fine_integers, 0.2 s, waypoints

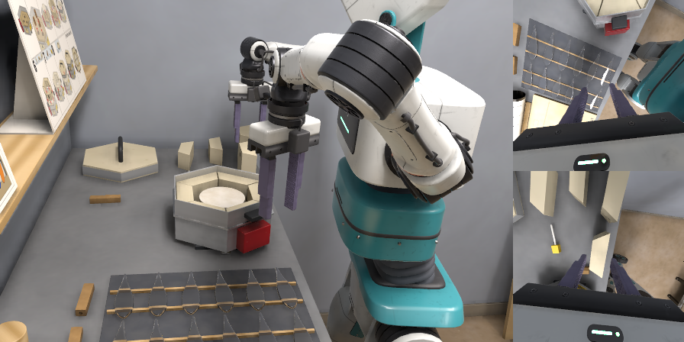R 341 -417 1007, 0 0 -100, -99 -15 0, 58. L 278 140 1077, 0 0 -100, -77 -64 0, 53. Base. Camera 342 937 1493, -2 -92 -40, -100 -1 7
34121,-41686,100720,-23858,20434,32,5758,27804,14030,107657,28448,-13244,-6,5263,0,0,0

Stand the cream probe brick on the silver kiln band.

34179,-41817,100612,-23852,20433,30,5758,27805,14024,107658,28394,-13383,-5,5263,-28,2,-1
